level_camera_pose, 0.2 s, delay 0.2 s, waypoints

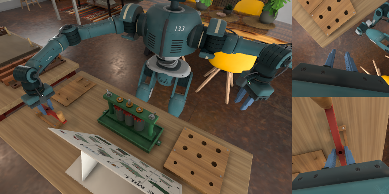R -436 598 476, -1 100 -1, -53 -1 -85, 26. L 394 445 414, -1 100 -1, -16 1 99, 30. Base. Camera 1475, 3 72 70, 100 -5 0
R391649369499600499447499415026 L598611354499600499484501599030 B500500500

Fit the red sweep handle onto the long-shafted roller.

R408639364499600499447499415001 L599611354499600500485500599030 B501500500
